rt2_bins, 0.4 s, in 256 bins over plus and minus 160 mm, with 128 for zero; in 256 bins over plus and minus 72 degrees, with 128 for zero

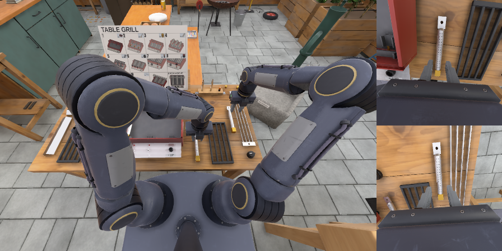R 497 -274 928, -1 1 -100, 0 -100 -1, 36. L 330 -52 918, 0 0 -100, 2 -100 0, 29. Base. Camera 42 -3 1504, 53 -1 -85, -2 -100 0

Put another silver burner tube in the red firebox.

0 128 128 122 128 128 128 173 128 128 128 128 128 128 189 128 128 128
